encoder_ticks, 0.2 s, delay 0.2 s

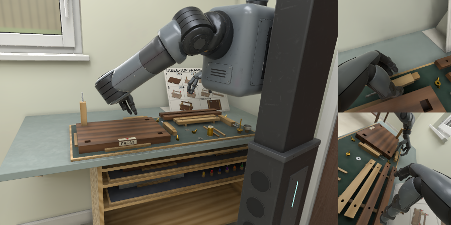R joints 13 40 -1 111 73 -91 -41, 518 -262 164, -1 0 -100, 36 93 -1, 96, tips 17 -13 122, 29 106 123, 6 107 125, -18 107 121. L joints 37 39 -45 86 58 -54 38, 632 100 68, -24 -39 -89, -97 19 18, 40, tips 17 -19 123, 26 -75 125, 6 -75 124, -13 -40 66. Torso joints 709. Base. Camera -419 670 432, 76 -58 -29, -60 -80 4
2201,2506,2033,3310,2876,1012,1577,96,17,-13,122,29,106,123,6,107,125,-18,107,121,2472,2492,1535,3028,2711,1438,2484,40,17,-19,123,26,-75,125,6,-75,124,-13,-40,66,709,0,0,2048

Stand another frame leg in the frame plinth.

2200,2506,2034,3311,2876,1012,1577,96,17,-13,122,29,106,124,6,107,125,-18,107,121,2462,2464,1520,2976,2699,1476,2464,31,17,-22,123,26,-71,125,6,-71,124,-13,-41,66,709,0,0,2048
